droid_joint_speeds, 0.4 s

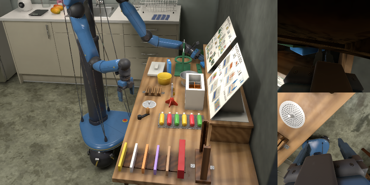R joints 4 16 98 0 -113 -4, 520 -248 76, 0 0 -100, 0 -100 0, 94. L joints 45 23 55 65 -33 104, 613 597 27, 89 20 -41, -22 98 0, 14. Torso joints 721. Base. Camera 1618 -1342 1063, -57 63 -53, 75 66 -3

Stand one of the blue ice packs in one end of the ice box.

[0.00, 0.00, 0.00, 0.00, 0.00, 0.00, 0.00, -0.03, 0.09, -0.20, 0.35, -0.06, -0.39, 0.85, 0.000, 0.000, 0.000, 0.000]
